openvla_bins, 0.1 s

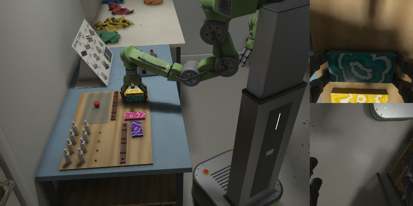R 596 -265 1800, 5 81 58, -88 31 -36, 126, tips 18 -74 147, 18 74 147, -18 74 147, -18 -74 147. L -108 -27 1523, 5 81 58, -100 7 -2, 96, tips 18 56 147, 18 -56 148, -18 -56 148, -18 56 147. Base. Camera 887, -5 -81 -58

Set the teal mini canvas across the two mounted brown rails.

128 128 128 128 128 128 255 128 128 128 128 128 128 128 128 128 128 128 128 129 122 125 128 128 128 163 128 128 128 128 128 128 128 128 128 128 128 128 128 128 128
